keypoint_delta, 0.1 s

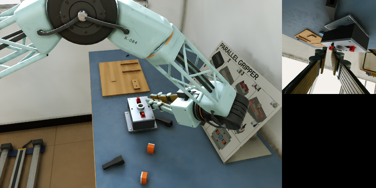R 54 594 745, -59 44 68, -68 19 -71, 16. Camera 710, 1 60 80, 100 -1 0

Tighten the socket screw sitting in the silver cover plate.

R491471517514548475527557469
